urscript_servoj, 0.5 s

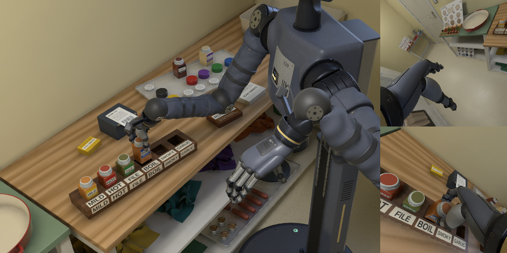R joints 26 6 -24 94 -23 -110 74, 550 -210 120, 0 0 -100, 45 -89 0, 42, tips 15 17 124, 24 74 125, 7 75 125, -10 43 56, -22 42 51. L joints -21 80 65 121 89 -98 22, 374 441 463, 0 0 -100, -100 0 0, 96, tips 15 12 123, 21 -106 124, 4 -106 125, -13 -107 122, -28 -104 102. Torso joints 808. Base. Camera 676 1172 1238, -17 -77 -61, -96 27 -6
servoj([0.4540, 0.1019, -0.4211, 1.6450, -0.3993, -1.9264, 1.2973]) # right
rq_move(143) # right
set_thumb([0.015, 0.017, 0.124]) # right
set_index([0.024, 0.074, 0.125]) # right
set_middle([0.007, 0.075, 0.125]) # right
set_ring([-0.010, 0.043, 0.056]) # right
set_little([-0.022, 0.042, 0.051]) # right
servoj([-0.3701, 1.3913, 1.1376, 2.1185, 1.5506, -1.7164, 0.3873]) # left
rq_move(0) # left
set_thumb([0.015, 0.012, 0.123]) # left
set_index([0.021, -0.106, 0.124]) # left
set_middle([0.004, -0.106, 0.125]) # left
set_ring([-0.013, -0.107, 0.122]) # left
set_little([-0.028, -0.104, 0.102]) # left
set_torso([0.808])
set_base([0.000, 0.000, 0.0000])

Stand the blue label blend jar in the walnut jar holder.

servoj([0.4304, 0.0975, -0.4209, 1.6142, -0.4074, -1.8858, 1.3259]) # right
rq_move(181) # right
set_thumb([0.017, 0.046, 0.117]) # right
set_index([0.023, 0.060, 0.122]) # right
set_middle([0.006, 0.060, 0.121]) # right
set_ring([-0.010, 0.044, 0.055]) # right
set_little([-0.021, 0.041, 0.051]) # right
servoj([-0.3696, 1.3904, 1.1385, 2.1192, 1.5508, -1.7175, 0.3871]) # left
set_base([0.000, 0.000, -0.0002])
